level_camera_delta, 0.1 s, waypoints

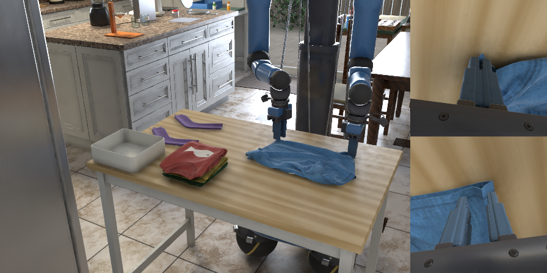R 269 690 1521, 2 100 -2, 72 0 69, 24. L 508 704 1376, -2 100 -1, -48 -2 -88, 3. Base. Camera 1505, -1 41 91, 100 3 0

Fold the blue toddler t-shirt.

R510474466496495493488 L501499501490503512497 B501500500
